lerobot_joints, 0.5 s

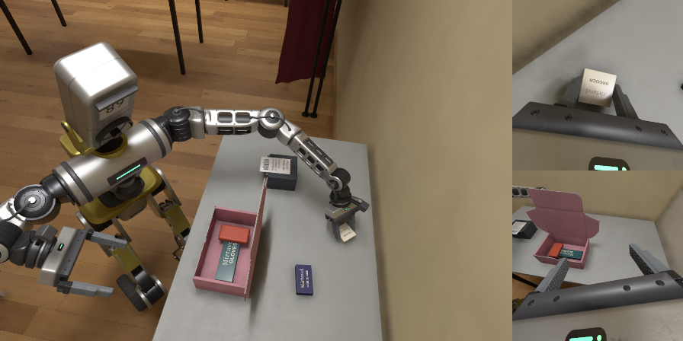R joints 60 85 -20 143 -80 56 8, 353 -170 327, 65 60 -46, 74 -63 23, 110. L joints 90 53 -111 53 -66 46 -22, 617 450 21, 47 -12 -88, -25 -97 0, 55. Torso joints 318. Base. Camera 742 -166 977, -43 48 -77, 72 70 3
{"right_j1.pos": 60.4, "right_j2.pos": 84.6, "right_j3.pos": -20.5, "right_j4.pos": 142.8, "right_j5.pos": -80.4, "right_j6.pos": 56.3, "right_j7.pos": 8.0, "right_grip.pos": 100, "left_j1.pos": 89.5, "left_j2.pos": 52.9, "left_j3.pos": -110.8, "left_j4.pos": 53.1, "left_j5.pos": -66.2, "left_j6.pos": 45.7, "left_j7.pos": -22.2, "left_grip.pos": 50, "t1.pos": 318.5, "forward.pos": 0.0, "left.pos": 0.0, "turn_left.pos": 0.0}

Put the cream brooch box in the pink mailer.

{"right_j1.pos": 60.3, "right_j2.pos": 84.6, "right_j3.pos": -20.5, "right_j4.pos": 142.8, "right_j5.pos": -80.4, "right_j6.pos": 56.2, "right_j7.pos": 8.0, "right_grip.pos": 100, "left_j1.pos": 95.7, "left_j2.pos": 55.3, "left_j3.pos": -111.4, "left_j4.pos": 57.5, "left_j5.pos": -69.3, "left_j6.pos": 50.0, "left_j7.pos": -17.9, "left_grip.pos": 48, "t1.pos": 318.5, "forward.pos": 0.0, "left.pos": 0.0, "turn_left.pos": 0.0}
